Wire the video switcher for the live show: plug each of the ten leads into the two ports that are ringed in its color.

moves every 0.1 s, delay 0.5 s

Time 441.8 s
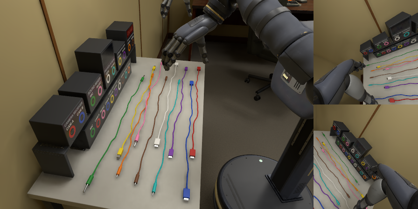C538 R523577507500600500401500485096t515488623i521606624m504606625r487607622l472604602e614547551 L521578398500600500599500515096t515512623i521394624m504394625r487393622l472396602e581559335

hold
Lm500502500
Li498500500m500519499r500511501l500502501
Li496500500m500544485r500542494l502524507
Li495500500m501554462r502563467l506554496
Lm502539457r503549448l507560468
Li498500500m502516470l505537455
Lm501504488l501510466
Lm500501494l500500486
Lm500500496r500500498l500498495
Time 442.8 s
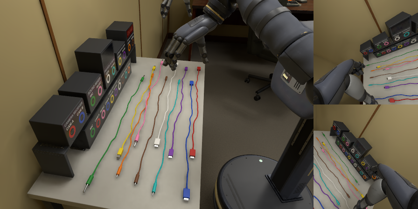C538 R523577507500600500401500485096t515488623i521606624m504606625r487607622l472604602e614547551 L521578398500600500599500515085t515512623i518395624m504429616r487425619l473412608e581559335

Rm500498500 Lm500500497r500499496l500499497
Ri498500500m500481499r500489501l500498501
Ri496500500m500456485r500458494l502476507 Lr500500498
Ri495500500m502446462r502437467l506446496 Lr500500499
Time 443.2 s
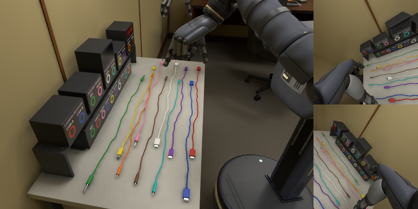C538 R523577507500600500401500485096t515488623i521606624m504606625r487607622l472604602e614547551 L521578398500600500599500515071t515512623i515395624m506456578r490460571l479462564e581559335

Rm502461457r503451448l507440468
Ri498500500m502484470r502479458l505463455
Rl501490466
Rm500499494
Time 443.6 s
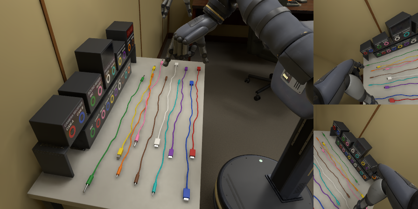C538 R523577507500600500401500485096t515488623i520606624m504593625r487598623l472602604e614547551 L521578398500600500599500515072t515512623i515394624m506456575r490460567l478461560e581559335

Rm500500496r500500498l500502495
R500498500m500500497r500500498l500501497 L500498500
R500494500r500500498l501500498e500495500 L500494500e500495500
R500489500r500500498e500489500 L500489500e500489500
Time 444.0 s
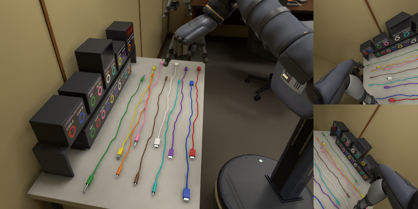C538 R523577507500600500401500485072t515488623i516605624m506544579r490540572l479537569e614547551 L521578398500600500599500515072t515512623i515394624m506456575r490460566l478461560e581559335

R501484500r500500498e500483500 L501484500e500483499
R501480500e500480500 L501480500e500480500
R500475500r500501499e500478499 L500475499e500477501
R500474500e500477498 L500474500e500477501
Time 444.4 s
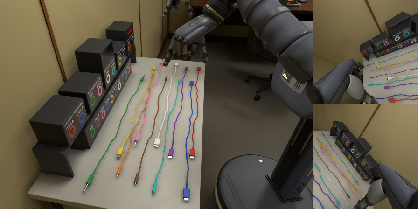C538 R523576507500600500401500485072t515488623i515606624m506544575r490539569l478539561e614547551 L521577398500600500599500515072t515512623i515394624m506456575r490460566l478461560e581559335

R500477499e500478499 L500477500e500478501
R500479499e500480500 L500480500e500480500
R500481500e500481501 L500481500e500481499
R500480500e500480501 L500480500e500480499
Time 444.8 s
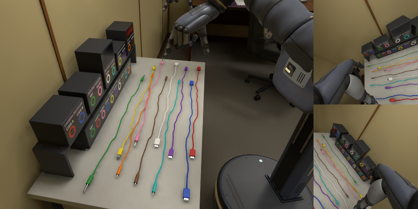C538 R523570507500600500401500485072t515488623i515606624m506544574r490539567l479539560e614540551 L521571398500600500599500515072t515512623i515394624m506456575r490460566l478461560e581552335

R500479500e500479500 L501479500e500479499
R500478500e500478500 L501478499e500479500
R501478500e500478500 L500478499e500479500
R501478500e500478500 L500478500e500478500
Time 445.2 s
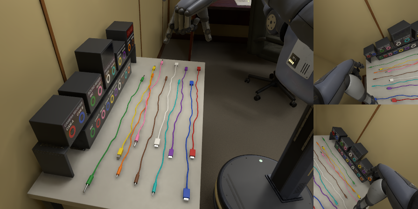C538 R523558507500600500401500485072t515488623i515606624m506544574r490540567l479539560e614531551 L521559398500600500599500515072t515512623i515394624m506456575r490460566l478461560e581543336

R500479500e500478500 L500479500e500478500
R500479500e500479500 L500479500e500478500
R500480500e500479500 L500480500e500479500
R500479500e500479500 L500479500e500479500
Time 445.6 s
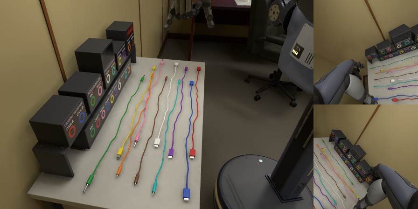C538 R523549507500600500401500485072t515488623i515606624m506544574r490540567l479539560e614522551 L521550398500600500599500515072t515512623i515394624m506456575r490460566l478461560e581534335

R500479499e500479500 L500479500e500479500
R500479499e500479500 L500479500e500479500
R500479500e500479500 L501479500e500479500
R500480500e500480500 L501480500e500480499
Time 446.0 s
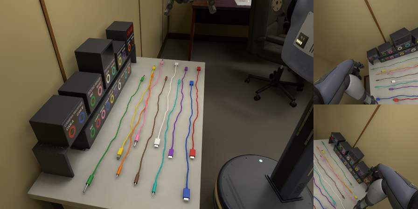C538 R523540507500600500401500485072t515488623i515606624m506544574r490540567l479539560e614512551 L521541398500600500599500515072t515512623i515394624m506456575r490460566l478461560e581524335

R501483500e500482501 L500484500e500482499
R501488500e500485502 L500489500e500486498
R500494500 L500494499
hold
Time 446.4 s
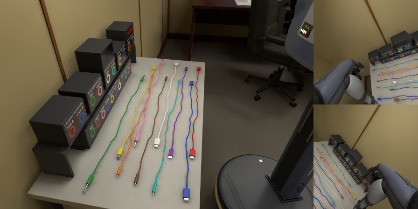C538 R523531507500600500401500485072t515488623i515606624m506544574r490540567l479539560e614503551 L521532398500600500599500515072t515512623i515394624m506456575r490460566l478461560e581515335

hold
hold
hold
hold
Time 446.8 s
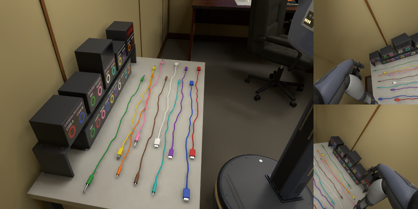C538 R523524507500600500401500485072t515488623i515606624m506544574r490540567l479539560e614495551 L521526398500600500599500515072t515512623i515394624m506456575r490460566l478461560e581507335

R500500501
R499505503502499500500
R497513508504499500500
R496522513506498499500
R495530517508496499500e495515509
R494539521511495499500e494520511
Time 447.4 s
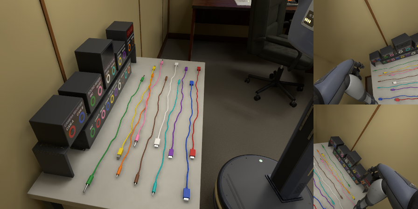C538 R523525507500600500401500485072t515488623i515606624m506544574r490540567l479539560e614495551 L521525398500600500599500515072t515512623i515394624m506456575r490460566l478461560e581507335

R495547524513493499500e494523511
R497553524515491499500e495527512
R499558523516489498500e495531512
R502563522517487498500e496534512
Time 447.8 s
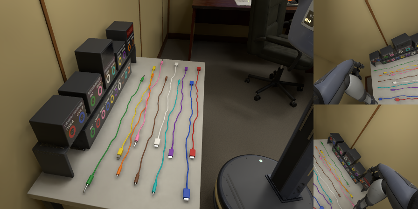C538 R522530510501600505401501484072t515488623i515606624m506544574r490540567l479539560e614497553 L521525398500600500599500515072t515512623i515394624m506456574r490460566l478461560e581507335

R505566519518485498500e498538512
R508567515517485499500e501544512
R511567512514486499500e506553512
R513564505511486500500
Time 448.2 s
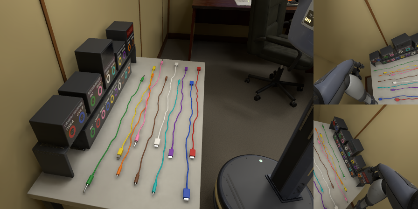C538 R520549521501597524404507474072t515488623i515606624m506544574r490540567l479539560e611507558 L521525398500600500599500515072t515512623i515394624m506456575r490460566l478461560e581507335

R514562496510486502500e511559505
R514557485510485504500e512562500
R515552475509484504500e512562495
R513543466507485506500e511560489
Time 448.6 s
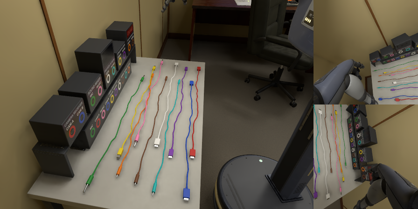C538 R522577530496588547411519458072t515488623i515606624m506544574r490540567l479539560e610523563 L521525398500600500599500515072t515512623i515394624m506456575r490460566l478461560e581507335

R510534463503489507500e511557485
R505524461500493507500e507554481 L500500500
R503517459498496507500e504550477
R501510457497496508500e502545475
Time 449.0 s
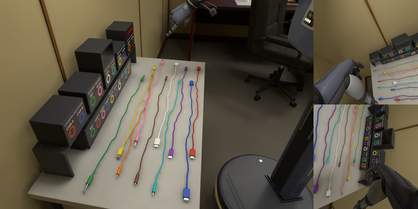C538 R527604530483579558421525443072t515488623i515606624m506544574r490540567l479539560e615549565 L521525398500600500599500515072t515512623i515394624m506456575r490460566l478461560e581507335

R501506457497496508500e501540474
R501501459497497508500e500535474
R501497462497497508500e499530475
R500495467497497507500e499525477
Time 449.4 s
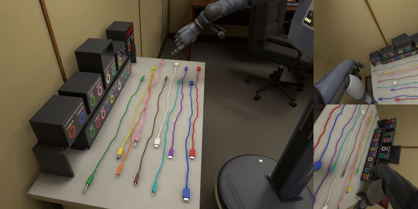C538 R531620514466574559430522432072t515488623i515606624m506544574r490540567l479539560e619574559 L521525398500600500599500515072t515512623i515394624m506456575r490460566l478461560e581507335

R500495472498498506500
R500495478498499505500
R501496484498499503500
R501497490
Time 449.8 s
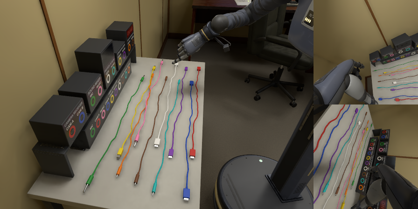C538 R531622495455571553432511428072t515488623i515606624m506544574r490540567l479539560e619592548 L521525398500600500599500515072t515512623i515394624m506456575r490460566l478461560e581507335

hold
R500499499500500501500
hold
hold
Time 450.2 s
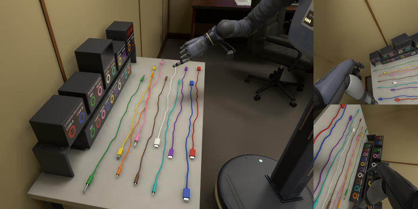C538 R530620483447569550433502426072t515488623i515606624m506544574r490540567l479539560e619601539 L521525398500600500599500515072t515512623i515394624m506456575r490460566l478461560e581507335

Rt500502500i500499500 L502504498499501500500t500498500i500501500
Rt500510502i500491502 L503510495498502501500t500490502i500509502
Rt500513501i500488501 L506519490495504501500t500487501i500512501
Rt500514501i500485501 L509527486493505501500t500486501i500515501
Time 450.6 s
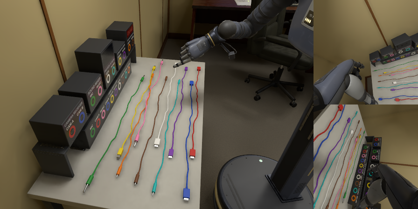C538 R530619480446568549433500425072t515488623i515606624m506544574r490540567l479539560e618603537 L521525398500600500599500515072t515512623i515394624m506456575r490460566l478461560e581507335

Rt500511500i500488500 L512536482491507502500t500489500i500512500
Rt500511500i500488500 L513541479490509502500t500489500i500512500
Rt500512500i500488500 L514544478489509502500t500488500i500512500e512517476
Rt500511500i500488500 L514544478489509502500t500489500i500512500
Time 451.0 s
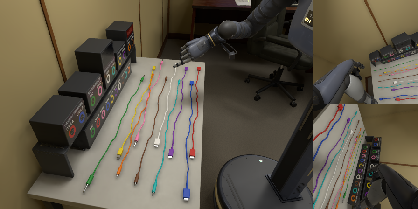C538 R530619480445568549434500425070t515490623i515604624m506544574r490540567l479539560e619603537 L522527398500600499599500514069t515510623i515396624m506456574r490460566l478461560e582508334

Rt500510500i500489500 L515544478489509502500t500490500i500511500
Rt500509500i500495500 L515544478489509502500t500491500i500505500
Rt500502499i500495499 L514544478489509502500t500502500
Rt501517495i502479494m500500498r500500497l500501498 L514544478489508502500t501489498i501514497m500500498r500500498l501500498e515516483
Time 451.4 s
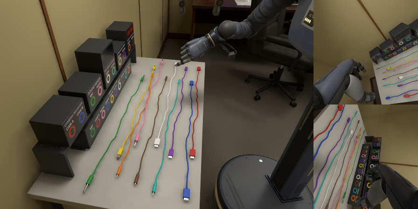C538 R530619480445568549434500425042t515508625i515584625m506544574r490540567l479539560e619603537 L526542389496599486600505503041t515492625i515416625m506456574r490460566l478461560e585515325

Rt500504499i500496499m501500500r500500499l500500499 L514544478489508502500t500497500i500502500m500500499r499500500l501500500
Rt501516496i501487496m500500498r500500498l500500498 L514544479489509502500t501488498i501509498m500500499r500500499l500500499
Rt499494502i498511503m500500501r500500501l500500501 L515545479489509502500t499502500i499494501m500500501r500500501l500500501
L515544478489509502500
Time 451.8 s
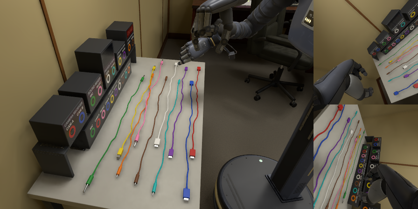C538 R530619480445568549434500425022t515521625i516571626m506544574r490540567l479539560e619603537 L532561379489595471599507488021t515479625i516429626m506456574r490460566l478461560e591523315

L515544477489509502500t499505501
Rt500496501e500500501 L515545477489509502500e520519488
Ri500501500 L514545478489509502500e519518490
L513543479489509503500e519519491
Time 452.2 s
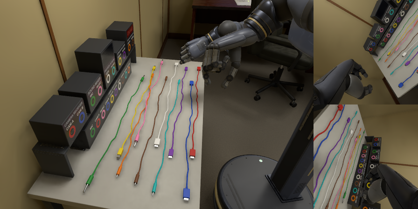C538 R530619480445568549434500425005t516532622i516560623m507544573r490540565l479539558e619603537 L538580369482589457596507474011t516473624i516435625m506457573r490460565l479461559e597531307

R500500501 L512538481490508502500e516517494
L511532483492506502500e514512494
L508523488495504501500
L505514493497503501500
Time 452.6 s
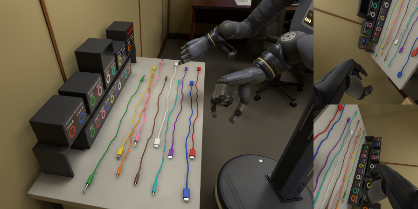C538 R530619480445568549434500425016t515525624i515569625m506544574r490540566l479539559e619603537 L544599359473580446592505461017t515476624i515431625m506457574r490460566l479461560e606541301

hold
hold
hold
L500500500
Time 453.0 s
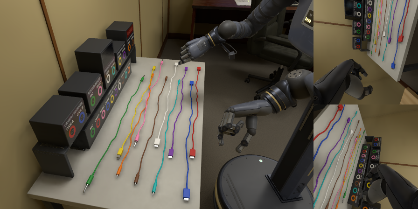C538 R530619480445568549434500425017t515524624i515569625m506544574r490540566l479539559e619603537 L549615350464570439586501450017t515476624i515431625m506457574r490460566l479461560e613548298

B500500499
B500500491
B500500475
R500500501499500499500 L499500502 B500500456
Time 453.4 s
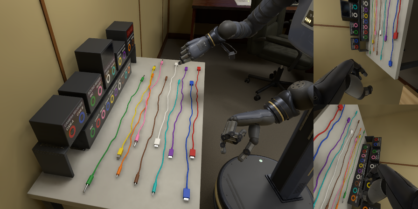C538 R530619480445568549434500425017t515524624i515569625m506544574r490540566l479539559e619603537 L550619348461568438585500447017t515476624i515431625m506457574r490460566l479461560e615549297

R500500502 B500500443
R500500503500500500500 B500500435
B500500434
B500500437
B500500447
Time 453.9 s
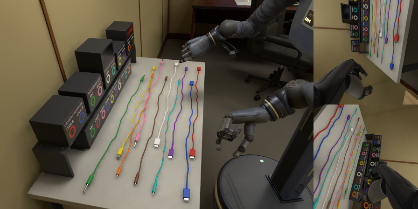C538 R533619486448568551430500429017t515524624i515569625m506544574r490540566l479539559e622603538 L546619353458568440583501444017t515476624i515431625m506457574r490460566l479461560e611549299

B500500460
R500500499 B500500477
L500500499 B503500492
R499500498 L500500498 B512500501
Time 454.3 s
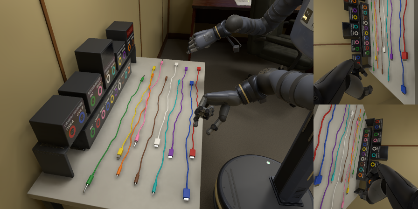C538 R546619509459568560418500443017t515524624i515569625m506544574r490540566l479539559e642602543 L533619376448568449570500429017t515476624i515431625m506457574r490460566l479461560e587550310

R498500498 B525500502
B539500501
B550500501
B557500501
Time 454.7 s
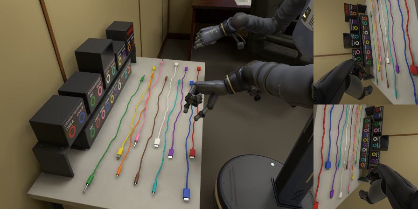C538 R554619520465568564412500452017t515524624i515569625m506544574r490540566l479539559e656602544 L528619390443568454562500422017t515476624i515431625m506457574r490460566l479461560e572550319

B561500500
B560500500
B556500500
B548500500
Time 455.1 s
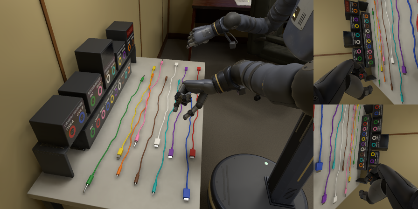C538 R542619521465568564412500452017t515524624i515569625m506544574r490540566l479539559e646603545 L517619391443568455563501422017t515476624i515431625m506457574r490460566l479461560e563549321

L502499500 B537500500
B523500500
B510500500
hold
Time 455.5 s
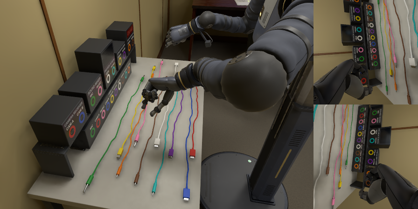C538 R516619526465568564412500452017t515524624i515569625m506544574r490540566l479539559e621603550 L490619396443568454563500422017t515476624i515431625m506457574r490460566l479461560e538549326

hold
hold
hold
hold
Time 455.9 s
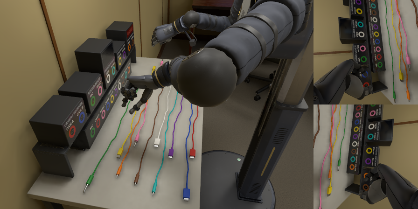C538 R501620529465569564412501452017t515524624i515569625m506544574r490540566l479539559e605603553 L476620399443569454563500422017t515476624i515431625m506457574r490460566l479461560e521549329

hold
hold
R500503502500502500500t500501500 L500503500500498500500t500497500i500503500
R498508504500504500500t501508499i501493499m500500499r500500499l500500499 L497508499500496500500t501492499i501506499r500500499l500500499
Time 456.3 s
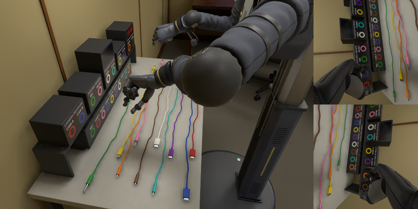C538 R503619529465568564412500452017t515524624i515569625m506544574r490540566l479539559e604603554 L477619398443568454563501422017t515476624i515431625m506457574r490460566l479461560e521549329

R496515508500508500500t500502500i500498500m499500500r500500501l501500500 L494515498500492500500t500498500i500502500r500501500l501500500
R495522512501512500500t501509498i501491498m500500499r500500499l500500499 L491521498499487500500t500492498i500507498m500500499r500500499l500500499
R494528515501515500500t500498500i500501500m500500501r500500501l500500501 L490528498499484501500t499502500i499499500m500500501r500500501l500500501
R493531518501518500500 L489531497499482501500m500500501e482522528
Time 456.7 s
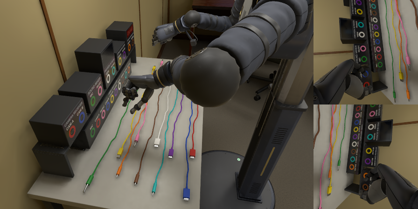C538 R503619529465568564412500452017t515524624i515569625m506544574r490540566l479539559e604603554 L477619398443568454563500422017t515476624i515431625m506457574r490460566l479461560e521549329

R492533519501519500500i499504501 L489533496499481500500e484522529
R492533519501519501500 L488532497499481501500
R492533519502518501500 L488533497499482501500r500500499l500500499
R492532519502518500500 L488532496499482500500
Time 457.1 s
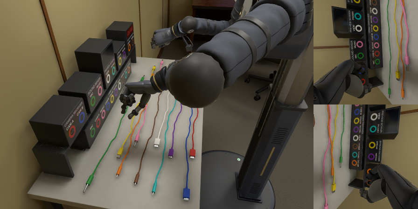C538 R501627534475568569406500465007t516531623i516563624m506544573r490540566l479539559e604606549 L474626397450568446574500433007t515469623i516437624m506457573r490460566l479461559e517554334

R493528517501516500500 L489529496499484500500
R494524514501514500500 L491524497499486501500
R496517510501510501500 L494517498500490501500e498511516
R498510506500506501500 L497510499500494500500
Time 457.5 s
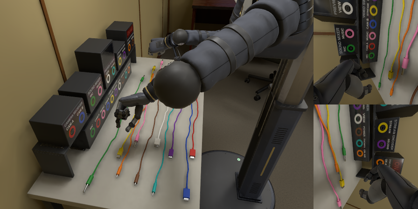C538 R499641542494567574400500492013t515527624i515566625m506544574r490540567l478539560e601613538 L470641395467567433590500456012t514473624i515434625m506457575r490460567l478461560e510564346

R500504503500502500500 L499504499
hold
hold
hold
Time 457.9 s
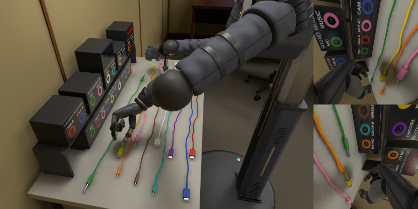C538 R496653549512566575401500515013t515527624i515566625m506544575r490540567l478539560e593617529 L466653393483565426597500478012t514473624i515434625m506457575r490460566l478461559e509574356

Le504505497
L500500501e511515493
Le517522491
Le520523491
Le521523493
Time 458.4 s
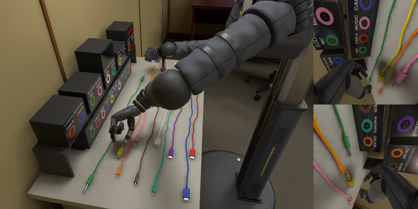C538 R496654550514565574402500518013t515527624i515566625m506544575r490540567l478539560e592618527 L466654393486566426598500481012t514473624i515434625m506457575r490460566l478461559e508575359

Le521523494
Le521523496
Le522523498
Le523522500
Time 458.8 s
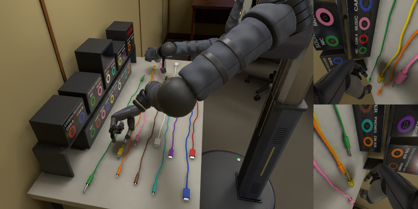C538 R496655550514566574402500518013t515527624i515566625m506544575r490540567l478539560e592618528 L466654393486566426598500481012t514473624i515434625m506457575r490460566l478461559e513581356

Le524522502
Le524522505
L500500500e524521506
Le525521508
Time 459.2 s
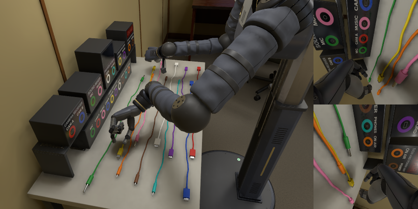C538 R496655550514566574402500518013t515527624i515566625m506544575r490540567l478539560e592618528 L466654393486566426598500481012t514473624i515434625m506457575r490460566l478461559e521591354

Le526521511
Le523518511
hold
L500500500
